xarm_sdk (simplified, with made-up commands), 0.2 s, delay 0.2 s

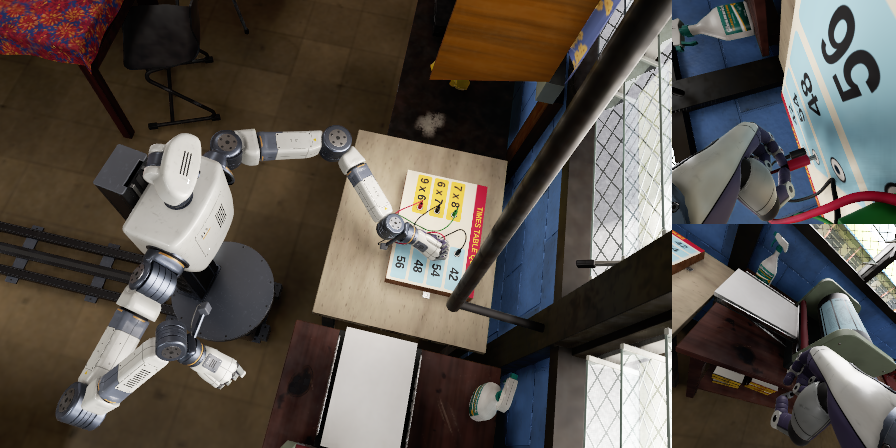R 348 -351 292, 0 0 -100, 99 -10 0, 6, tips 17 32 107, 18 63 108, 6 43 74, -10 40 66, -21 39 60. L 799 286 91, 60 66 -45, -75 67 -1, 0, tips 17 -37 106, 19 -54 108, 7 -45 63, -10 -43 56, -22 -42 51. Base. Camera 644 -440 1682, -12 38 -92, 93 36 3
right.set_servo_cartesian([348.5, -351.5, 292.2, -180.0, 0.0, 84.2])
right.set_gripper_position(56)
right.move_thumb(17.4, 31.8, 106.7)
right.move_index(17.7, 63.1, 107.8)
right.move_middle(5.9, 43.0, 74.0)
right.move_ring(-9.6, 40.2, 66.0)
right.move_little(-21.3, 39.2, 59.8)
left.set_servo_cartesian([799.1, 286.0, 91.5, -178.6, 63.1, -130.5])
left.set_gripper_position(0)
left.move_thumb(17.2, -37.2, 105.9)
left.move_index(18.8, -53.7, 108.1)
left.move_middle(6.7, -45.1, 63.1)
left.move_ring(-10.0, -42.7, 56.4)
left.move_little(-21.9, -41.6, 51.1)
base.move(0.0, 0.0, 0.0)

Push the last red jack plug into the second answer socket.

right.set_servo_cartesian([349.7, -351.0, 292.1, -179.9, 0.0, 84.2])
right.set_gripper_position(59)
right.move_thumb(17.4, 31.7, 105.9)
right.move_index(17.9, 63.1, 107.6)
right.move_middle(5.8, 43.2, 74.3)
right.move_ring(-9.7, 40.2, 65.6)
right.move_little(-21.1, 39.3, 59.8)
left.set_servo_cartesian([798.8, 287.0, 79.0, -179.5, 62.8, -131.2])
left.set_gripper_position(3)
left.move_thumb(18.2, -45.1, 101.9)
left.move_index(20.8, -45.6, 103.1)
left.move_middle(6.7, -45.2, 62.8)
left.move_ring(-10.1, -42.8, 56.1)
left.move_little(-21.6, -41.8, 51.6)
